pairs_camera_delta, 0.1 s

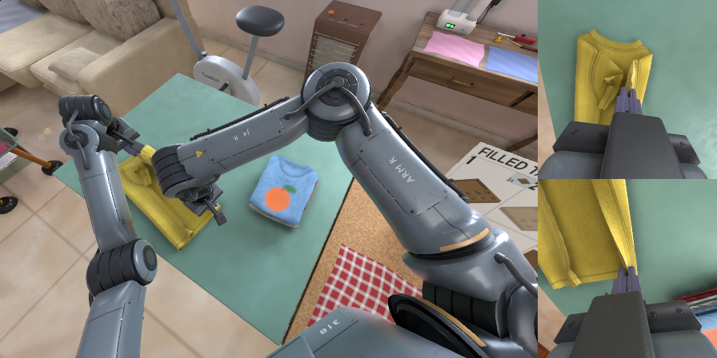R -190 86 591, -9 37 93, 62 -71 34, 6. L -457 -95 607, -19 28 94, 62 -71 34, 3. Camera 1409, 0 -43 -90

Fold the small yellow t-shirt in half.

R: position x=+0 y=+0 z=+0 rotation rx=+0.0 ry=+0.1 rz=+0.2 grip=+2 | L: position x=+0 y=+0 z=+0 rotation rx=-0.1 ry=-0.1 rz=-0.1 grip=-2
